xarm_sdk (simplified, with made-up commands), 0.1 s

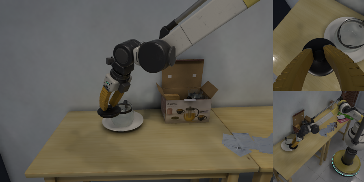R 488 672 153, 35 37 -86, 72 -69 0, 24. Camera -179 553 475, 93 0 -36, -1 -100 -3
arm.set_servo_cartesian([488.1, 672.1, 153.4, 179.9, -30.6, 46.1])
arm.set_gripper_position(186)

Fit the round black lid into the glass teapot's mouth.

arm.set_servo_cartesian([539.6, 655.7, 165.3, 179.8, -31.3, 42.7])
arm.set_gripper_position(143)
